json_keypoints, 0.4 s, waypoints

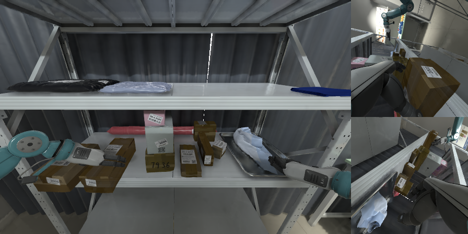R 490 -398 110, 93 -25 -27, 26 97 0, 32, tips 15 14 125, 15 79 125, 7 43 74. L 507 284 74, 57 -1 -82, 0 100 -1, 96, tips 15 32 111, 21 -125 111, 4 -125 113. Base. Head 0 22. Camera 143 0 425, 93 0 -37, 0 -100 0
{"right": {"points": [378.5, -368.2, 142.1, 483.5, -423.2, 110.2, 496.9, -373.1, 110.2], "thumb": [14.7, 14.2, 124.7], "index": [15.3, 78.9, 125.3], "middle": [6.6, 43.2, 73.7]}, "left": {"points": [439.0, 285.5, 172.8, 507.0, 342.1, 73.1, 506.7, 226.1, 74.5], "thumb": [15.4, 31.7, 111.0], "index": [21.3, -125.2, 111.3], "middle": [4.2, -125.3, 112.5]}, "base": [0.0, 0.0, 0.000], "head": [0.002, 0.379]}

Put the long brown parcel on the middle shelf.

{"right": {"points": [373.9, -368.3, 143.7, 479.1, -423.3, 112.3, 492.5, -373.1, 112.3], "thumb": [14.8, 14.2, 124.7], "index": [15.3, 79.1, 125.3], "middle": [6.6, 43.2, 73.9]}, "left": {"points": [434.3, 285.5, 174.6, 502.8, 342.1, 75.3, 502.5, 226.1, 76.7], "thumb": [15.4, 31.5, 111.1], "index": [21.4, -125.6, 110.9], "middle": [4.1, -125.6, 112.5]}, "base": [-91.7, 0.0, 0.001]}
